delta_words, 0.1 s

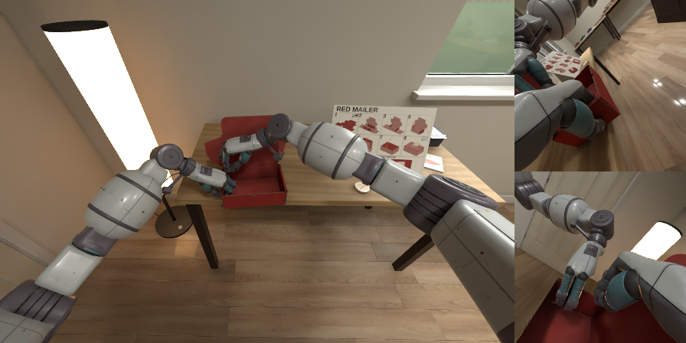R -102 507 566, -34 94 7, -94 -35 4, 0, tips 21 51 153, 30 66 155, 6 65 154. L -145 597 508, 9 98 19, -99 11 -6, 4, tips 22 -59 151, 29 -83 153, 6 -83 153. Base. Head 0 43. Camera 1413, 0 68 73, 100 0 0

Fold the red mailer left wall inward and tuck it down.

R left 16 down 21 tipaway 0t502521492i500486494m500495497 L right 0 tipaway 0 close 3t502485494i500512497m500506498 E500500
